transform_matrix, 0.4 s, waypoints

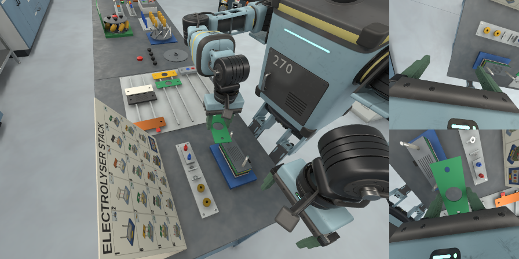R 424 25 163, 0 1 -100, 95 -32 0, 55. L 475 336 226, 0 0 -100, -13 -99 0, 110. Base. Camera 713 333 619, -35 -54 -76, -88 48 6
right matrix: 0.323 0.946 0.004 0.424 0.946 -0.323 0.005 0.025 0.006 0.002 -1.000 0.163; gripper: 0.055
left matrix: 0.991 -0.131 0.000 0.475 -0.131 -0.991 0.003 0.336 0.000 -0.003 -1.000 0.226; gripper: 0.110
base: 0.000 0.000 0.000

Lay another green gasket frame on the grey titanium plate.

right matrix: 0.150 0.989 0.002 0.385 0.989 -0.150 0.006 0.101 0.006 0.001 -1.000 0.156; gripper: 0.053
left matrix: 0.991 -0.131 0.000 0.474 -0.131 -0.991 0.003 0.336 0.000 -0.003 -1.000 0.227
